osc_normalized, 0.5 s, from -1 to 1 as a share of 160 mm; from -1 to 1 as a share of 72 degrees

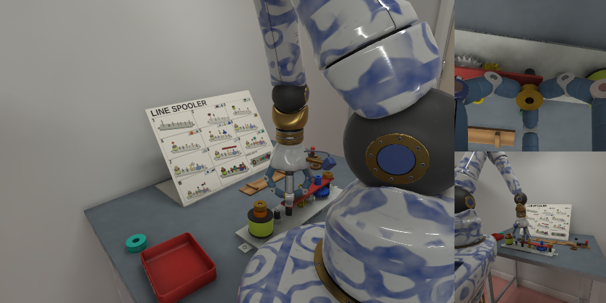R 230 -236 854, 1 0 -100, 72 70 0, 23, tips 0 -20 132, 16 9 132, -16 10 132. Base. Camera 110 297 1185, 43 -83 -35, -90 -43 -8

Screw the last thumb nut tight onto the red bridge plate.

[-0.001, 0.000, -0.015, 0.000, 0.000, -0.003, 0.89, 0.000, 0.000, 0.000, 0.000, 0.000, 0.000, 0.000, 0.000, 0.000, 0.000, 0.000, 0.000]
